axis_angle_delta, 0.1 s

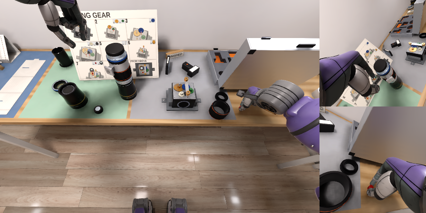R 447 -349 49, 0 0 -100, 87 -48 0, 2, tips 15 35 124, 16 60 126, 6 45 67, -10 41 59. L 481 220 323, 0 0 -100, -87 50 0, 11, tips 15 -28 124, 15 -65 126, 6 -44 74, -10 -40 66. Base. Head 0 57. Camera 138 0 524, 54 0 -84, 0 -100 0

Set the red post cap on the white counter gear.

right position: 0.7 4.7 3.6; rotation: 0.00 0.09 1.00 5.5; gripper: 0.0; thumb: 0.0 0.9 -0.3; index: 0.1 -0.8 -0.2; middle: 0.0 0.0 -0.2; ring: 0.0 0.0 -0.1
left position: 0.0 0.0 0.0; gripper: 1.2; thumb: 0.0 0.1 0.0; index: 0.0 0.0 0.0; middle: 0.0 0.0 0.0; ring: 0.0 0.0 0.0
base: 0.0 0.0 0.0
head: 0.1 0.0
